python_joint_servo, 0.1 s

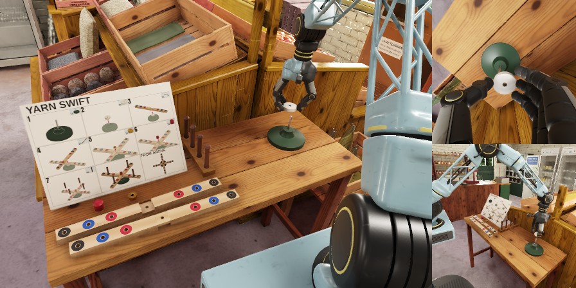R joints 34 41 12 90 -10 50 -70, 721 -319 157, 0 1 -100, 63 78 0, 46, tips 0 -34 175, 30 30 178, 0 35 178, -30 29 177. Torso joints 515. Base. Camera -56 326 705, 72 -33 -62, -37 -93 6
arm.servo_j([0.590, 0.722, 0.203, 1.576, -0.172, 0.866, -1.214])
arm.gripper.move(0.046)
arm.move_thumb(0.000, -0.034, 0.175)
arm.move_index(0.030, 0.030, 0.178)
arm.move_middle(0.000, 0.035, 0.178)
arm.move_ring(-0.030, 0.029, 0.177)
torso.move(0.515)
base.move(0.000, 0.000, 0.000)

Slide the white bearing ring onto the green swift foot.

arm.servo_j([0.602, 0.739, 0.195, 1.543, -0.176, 0.873, -1.222])
arm.gripper.move(0.031)
arm.move_thumb(0.000, -0.029, 0.174)
arm.move_index(0.030, 0.030, 0.177)
arm.move_middle(0.000, 0.028, 0.177)
